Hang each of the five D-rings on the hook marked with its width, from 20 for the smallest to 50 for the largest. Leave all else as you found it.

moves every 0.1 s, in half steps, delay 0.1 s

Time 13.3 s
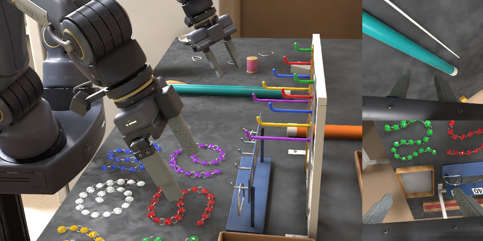C526 R496596414544589491520500598110e419530477 L524617570539591483588469536042e451529629

L509506632522536520500
L510506630522536520500
L511506631519534519500
L510506634515534521500
L509512628513532520500
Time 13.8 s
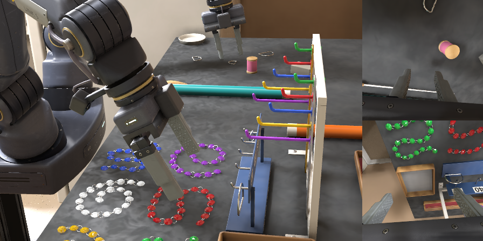C526 R496596413544589491520500598110e419531477 L527619606516598493599483499042e452533642

L509522623512530519500
L506530591509524513500
L503534555506516508500
L500522522
L498506505
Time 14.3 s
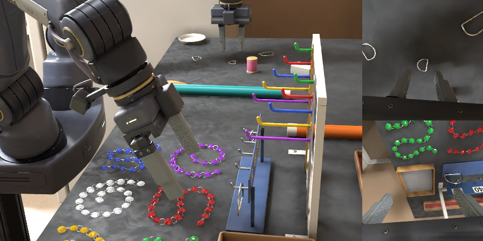C526 R496596414544589491520500598110e419531477 L530625633500600499597500474042e457539649

L498498501500500500500
L498498501
hold
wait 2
L499498498
R497498499
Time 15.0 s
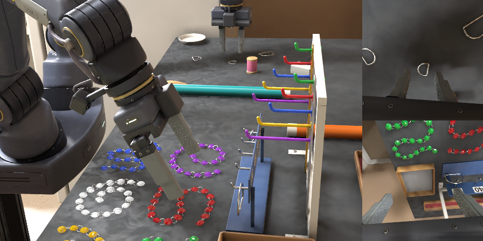C526 R496596414544589491520500598110e419531477 L530626634500600499596500473042e458539649

hold
L497500499
hold
hold
L499510498500506500500
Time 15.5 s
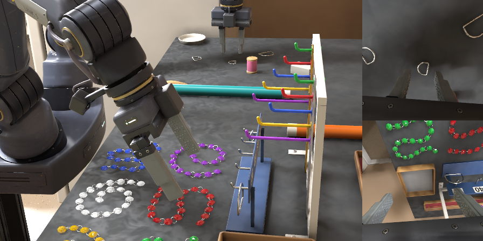C526 R496596413544589491520500598110e419531477 L530626633500600499596500473042e458539649

L498522496500510500500
L497530499500508500500
L498530501
L498524501
L498516501
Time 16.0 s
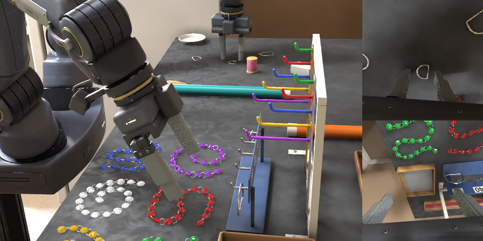C526 R496596413544589491520500598110e419531477 L530632633500600500595500468042e460541649

L498508501
hold
hold
L498500501500500500476
hold
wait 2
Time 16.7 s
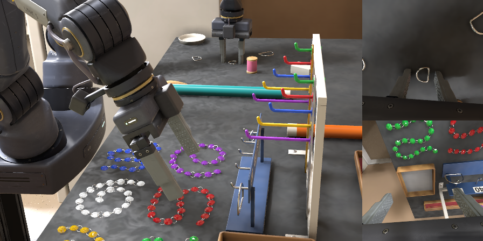C526 R496596413544589491520500598110e419531477 L530634633500600500595500468042e461542649

hold
hold
hold
L498500501500500500493
hold
L498500501500500500504
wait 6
L496474488
L494450471
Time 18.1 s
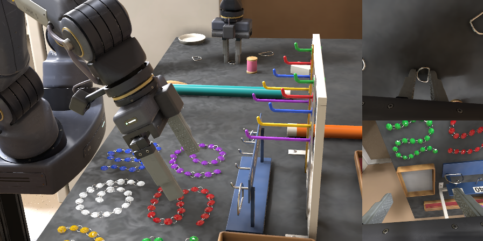C526 R496596413544589491520500598110e419531477 L530634633499600500595501468023e461542649

L489442436
L485452404499496498500
L483466383497484490500
L482478377495472482500
L481484375492466480500
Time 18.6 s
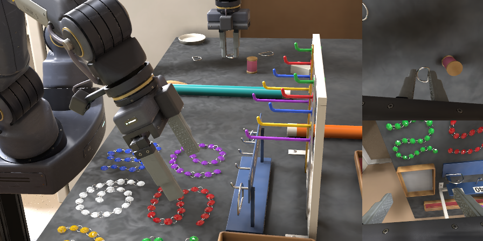C526 R496596413544589491520500598110e419531477 L526622609505600499597495476023e458536642

L482488377489462479500
L480490378486460478500
L481490375485458474500
L482488377483456475500
L480488378479456477500e495492437
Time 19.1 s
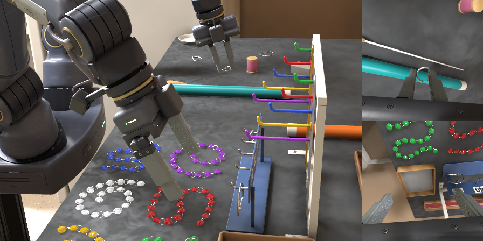C526 R496596413544589491520500598110e419531477 L522619578525597495596475510023e454531629

L480490378476456476500
L480490378474458475500
L482488377472458476500
L482488377470460477500
L481488379466462477500
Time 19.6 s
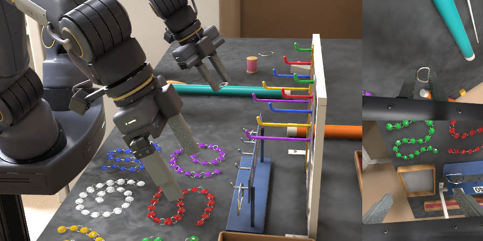C526 R496596413544589491520500598110e419531477 L517616540551585490573463557023e451529608

R497498504 L480488378464462478500
L481488379464464478500
L482488377464466478500
L482488381465472480500
L484490380464474482500
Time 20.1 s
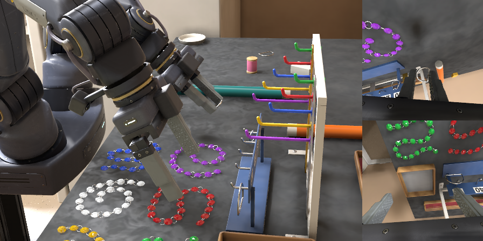C526 R496596413544589491520500598110e419531477 L512614506572568485542475587023e440533578

L489490378464476482500
L498492386467478483500
L513498415473484487500
L522504446480490492500
L517502480
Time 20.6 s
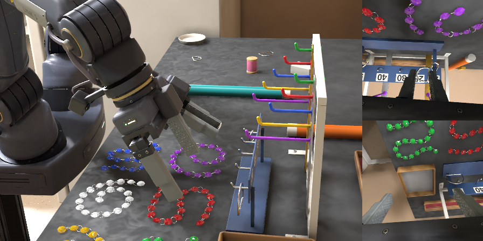C526 R496596413544589491520500598110e419531477 L511613476583553483521497598023e433551554

L508500498497500499500
hold
hold
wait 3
L500498504
hold
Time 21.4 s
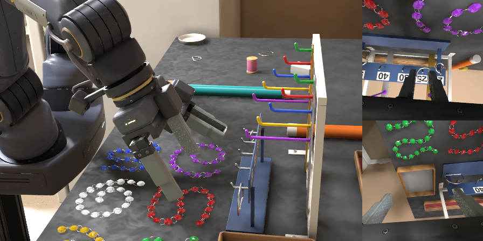C526 R496596413544589491520500598110e419531477 L513613475584551482521500598023e434554552

hold
hold
L513502498
L529506494
L534508496
L529506496
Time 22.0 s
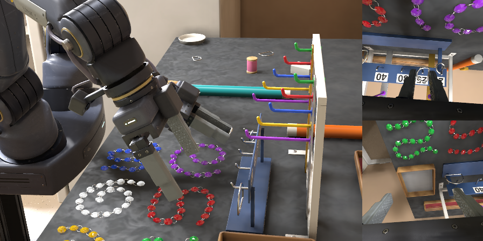C526 R496596413544589491520500598110e419531477 L517614474584552483520500598023e436556551

L523508497
L519508497
L513512500
L509516500
L503510501
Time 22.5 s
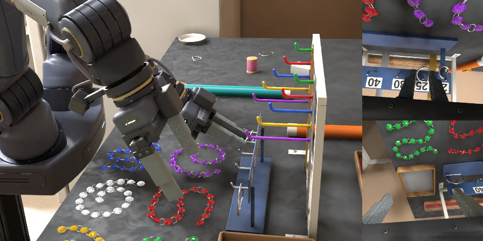C526 R496596413544589491520500598110e419531477 L523617473584552483521500598023e441561549

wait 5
L496498502
hold
hold
hold
L499498503500500500510
L499498503500500500509
hold
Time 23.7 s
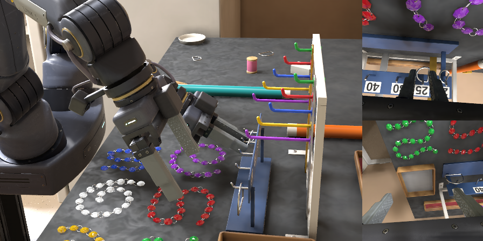C526 R496596413544589491520500598110e419531477 L524618472584552482521500598023e441562549

hold
hold
hold
hold
hold
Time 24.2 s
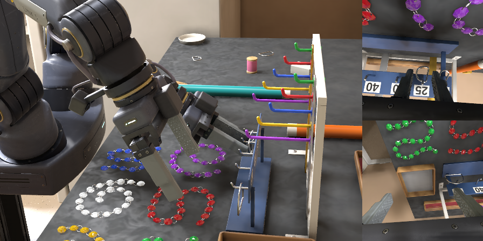C526 R496596413544589491520500598110e419531477 L524618472584552482521500598033e441562549

hold
hold
hold
L475488517503500501514e493476513
L455478539506502504500
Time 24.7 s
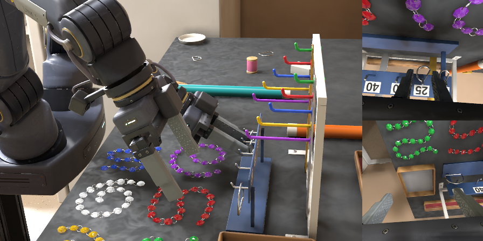C526 R496596413544589491520500598110e419531477 L524618472584552482521500598032e441562549

L450474573511508508500
L459484604517510511500
L470492621521512514500
L481500625522512516500
L488502630523514518500
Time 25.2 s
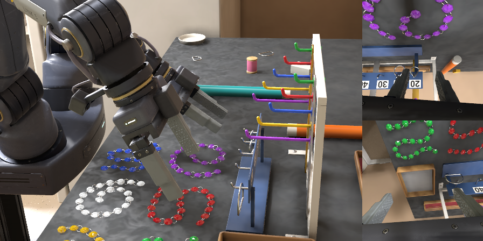C526 R496596413544589491520500598110e419531477 L513614494578560483529490595046e436541565

L491504631523516518500
L491504631523518519500
L491504626523518519500
L492504630523518519500
L492504630522520520500
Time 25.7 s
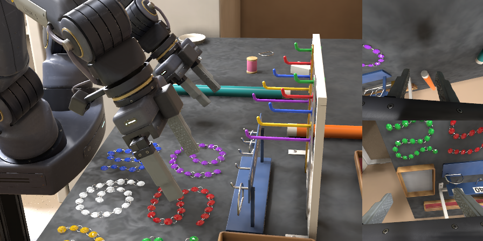C526 R496596413544589491520500598110e419531477 L511615528565575486546477586046e440527593

L492504632520522521500
L492504632520524521500
L492504628520524521500
L492504625520524521500
L492504630517524520500
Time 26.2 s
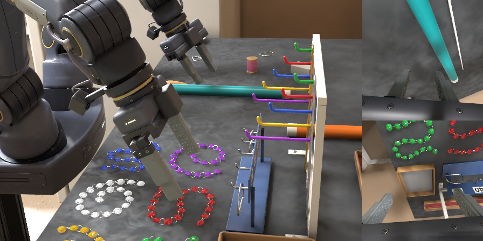C526 R496596413544589491520500598110e419531477 L508617563547588490568472568046e440524622

L491504631515524521500
L491504631515524521500
L491504624513524520500
L492504628511526521500
L492504628510526520500
